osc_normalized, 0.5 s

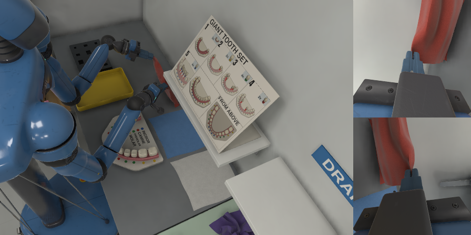R 573 158 177, 80 51 -31, 36 0 93, 3. L 580 370 180, 88 -33 -34, -36 -1 -93, 2. Base. Camera 163 -695 1252, 30 50 -81, 92 -38 10

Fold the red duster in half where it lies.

[-0.219, 0.000, -0.201, 0.000, 0.414, -0.003, 0.90, -0.221, 0.004, -0.203, 0.002, 0.422, -0.005, 0.91, 0.000, 0.000, 0.000]
